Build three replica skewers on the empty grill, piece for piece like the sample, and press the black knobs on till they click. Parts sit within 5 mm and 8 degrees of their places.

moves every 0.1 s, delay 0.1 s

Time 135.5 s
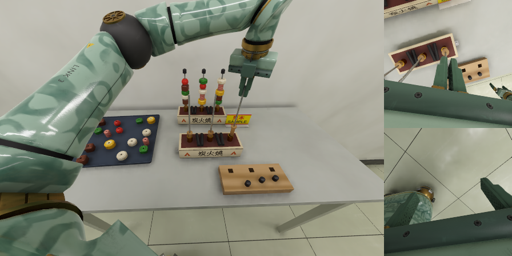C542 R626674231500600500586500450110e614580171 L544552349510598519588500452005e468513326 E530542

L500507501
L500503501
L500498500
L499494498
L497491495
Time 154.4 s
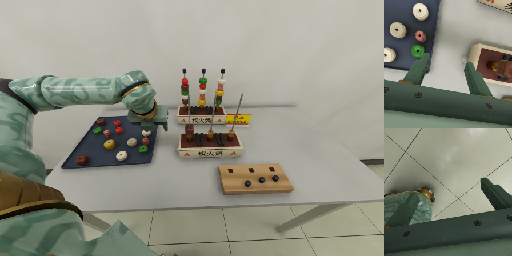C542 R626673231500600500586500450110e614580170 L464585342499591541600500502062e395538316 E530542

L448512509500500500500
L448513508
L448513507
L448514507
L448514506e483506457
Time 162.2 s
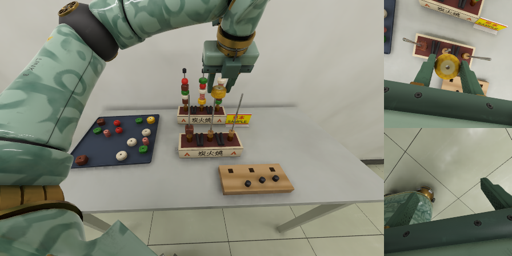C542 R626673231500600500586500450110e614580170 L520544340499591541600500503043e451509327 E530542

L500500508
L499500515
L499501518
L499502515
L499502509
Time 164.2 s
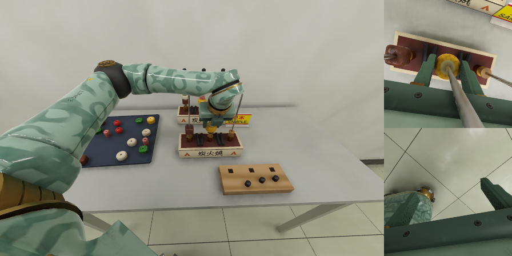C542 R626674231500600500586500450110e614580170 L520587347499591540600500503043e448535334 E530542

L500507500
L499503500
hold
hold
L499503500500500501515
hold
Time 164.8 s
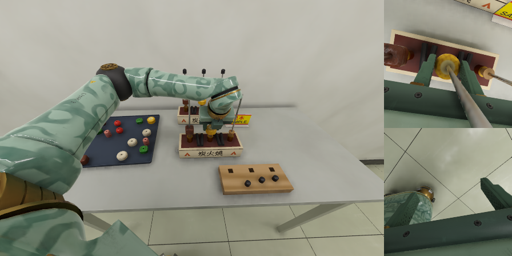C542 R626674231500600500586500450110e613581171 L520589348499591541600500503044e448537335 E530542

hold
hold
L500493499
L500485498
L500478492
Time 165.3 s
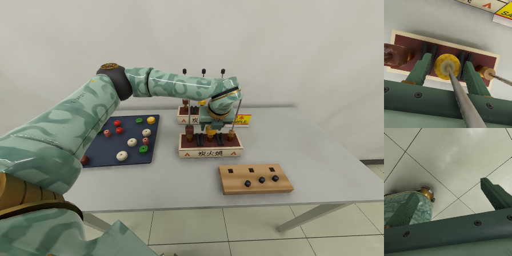C542 R626674231500600500586500450110e613580170 L520588347499591541600500503058e449536334 E530542

L500474483
L501476476
L501483471
L495492476500499500500
L485497487500498500500
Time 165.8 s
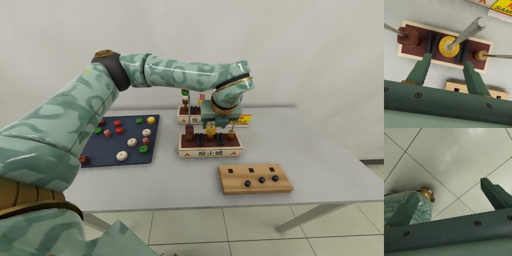C542 R626674231500600500586500450110e613580171 L520578337499591541600500503058e450529333 E530542

L471500497499497500500
L456502503499495500500
L448503506500494500500
L444504507500493500500
L444504508500492500500
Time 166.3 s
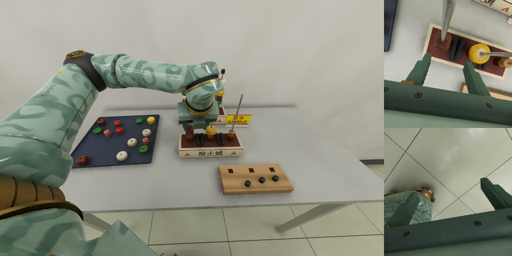C542 R626674231500600500586500450110e614580170 L501578337496591541599499510058e435529333 E530542

L444505510500492501500
L444505511500492501500
L444506512499491501500
L445507512500491500500
L445507513500490501500
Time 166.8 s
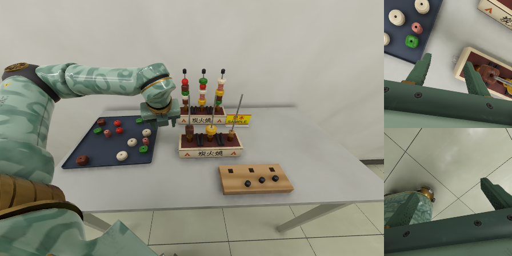C542 R626674231500600500586500450110e613580170 L471581343490592539597500525058e407533324 E530542

L445507514500490501500
L446508515500490500500
L446509515500490500500
L447509515500490501500
L447509517500490501500
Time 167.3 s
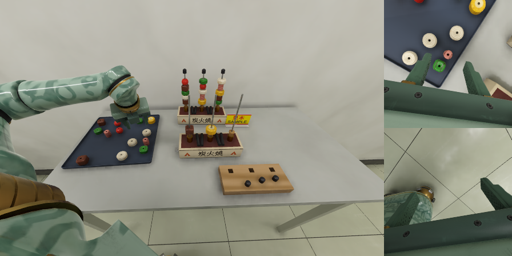C542 R626674231500600500586500450110e614580171 L443586350484592536591499542058e385540306 E530542

L447509518501491501500
L447510518501491500500
L448510518500491500500e488507479
L448511519500491500500e491507483
Re500500500 L449512520501491501500e494506487
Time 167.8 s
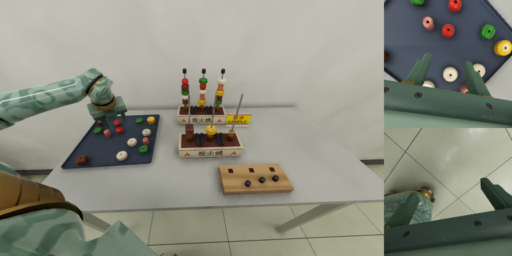C542 R626673231500600500586500450110e614580170 L415591360477592533582500557058e376543292 E530542

L450511520501492501500e496503492
L450512520501492500500e498501496
L449514520500493500500e499501499
L450514520501493501500e501501502
L457512517501495501500e502501503
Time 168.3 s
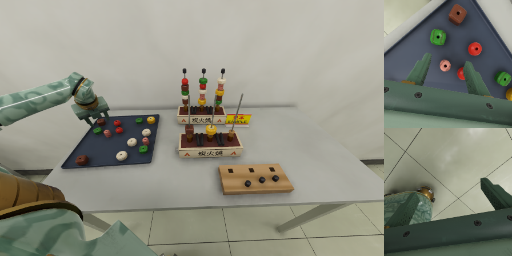C542 R626673231500600500586500450110e614580170 L388598370473592529573500568058e374545288 E530542

L470508511501497500500e502500503
L482504506501498500500e502500502
L493501503e502500502
Le502500501
hold
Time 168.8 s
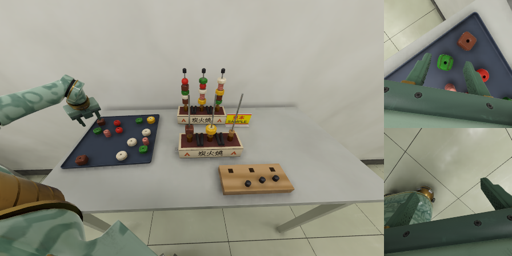C542 R626673231500600500586500450110e614580170 L376601375471591529570500571058e374545289 E530542

L500499500
hold
L500503499
L499508498500501500500
L498517498500502500500
L498527499500503500500
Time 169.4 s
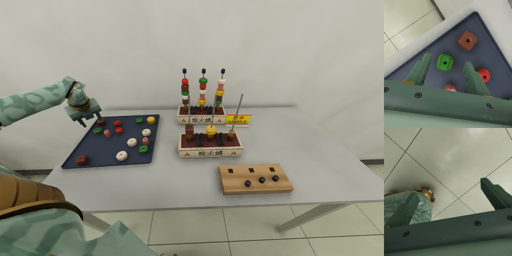C542 R626673231500600500586500450110e614580170 L376603375471591529570500571058e374545289 E530542

L499528499500503500500
L499522499
L500513499
hold
hold
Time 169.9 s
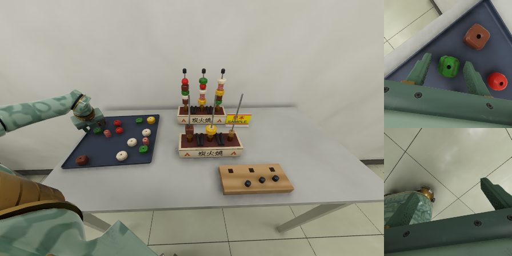C542 R626673231500600500586500450110e614580170 L376615374472591530573500568058e375546290 E530542

hold
L499499500500500500474
hold
hold
L500500499
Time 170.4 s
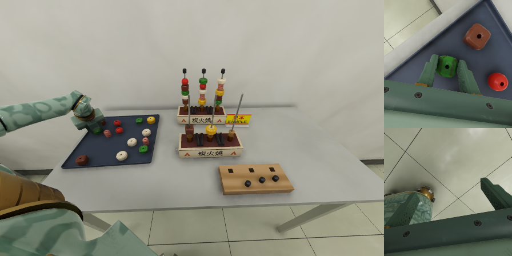C542 R626673231500600500586500450110e614580170 L376615374472591530573500568035e375546290 E530542

L500495499
L500487500500500500495
L504478499500501500500e499501496
L510472497e498502495
L521468495500502500500e498501496
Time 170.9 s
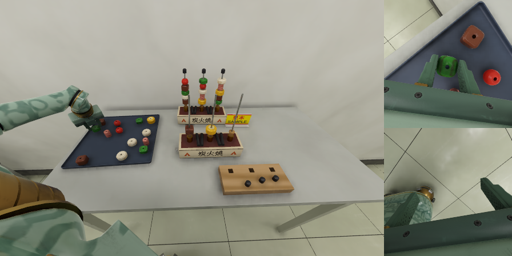C542 R626673231500600500586500450110e614580170 L377609374472591530573500568035e374546288 E530542

L533468493500504500500
L542469491500505500500
L547471490499505500500
L549473491499505500500
L550475491499506500500
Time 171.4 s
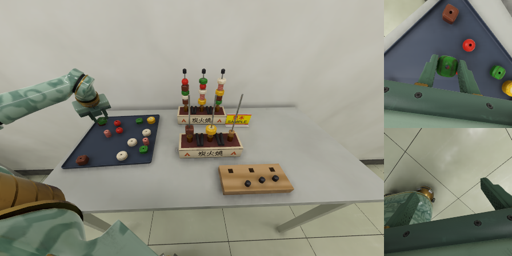C542 R626674231500600500586500450110e614580170 L396592370474591532578500562035e374545288 E530542

L550476491499507500500
L550476492500507499500
L550476492500506499500
L551476493499507500500
L552477493499507500500
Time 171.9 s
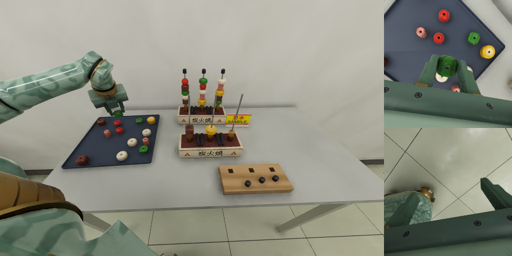C542 R626674231500600500586500450110e614580170 L422580365478591535585500553035e379542298 E530542

L552477494500507500500
Re500500500 L551477494500507500500e525485528
L550477494500508499500
L550477495500508499500
L551478495500507500500
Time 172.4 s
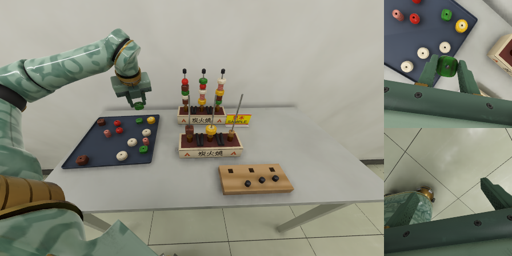C542 R626674231500600500586500450110e613580170 L449568362483591537591500541035e392535313 E530542

L551478496500507500500
Re500500500 L551478496500508499500e537476519
L550478495500508499500
L551478495500507500500
L552480495500507500500
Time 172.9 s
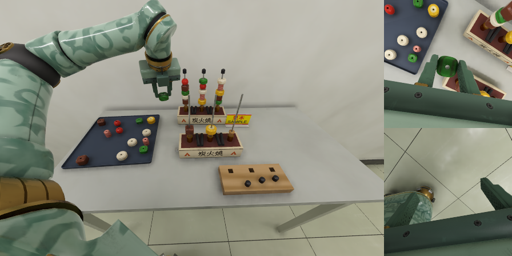C542 R626674231500600500586500450110e614580171 L476556359488591539596500528035e411524324 E530542

L552480495500507499500e544478508
L551481494500507499500e541479504
L551482493501507499500
L553485492501507499500
L553487491500506500500
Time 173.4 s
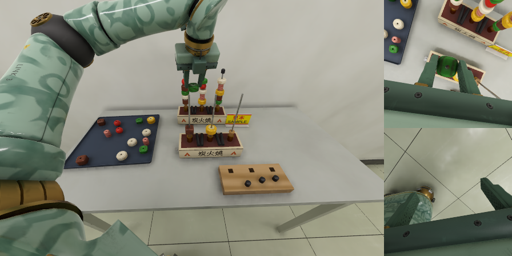C542 R626673231500600500586500450110e613580170 L504546356493591540599500516035e435513328 E530542

L553490487500506500500
L552493484500506499500
L550497481500505499500
L549501479501505499500
L541503479501504499500
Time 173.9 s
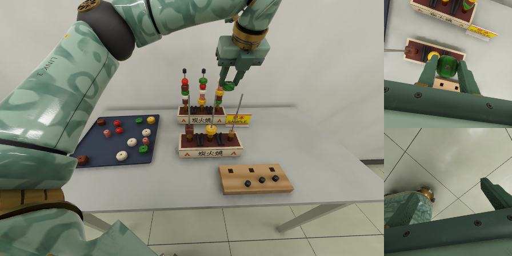C542 R626673231500600500586500450110e614580170 L531543348497592540600501507035e460508325 E530542

L529504483
L515503490500501500500
L506501496500501500500
L501500499
hold
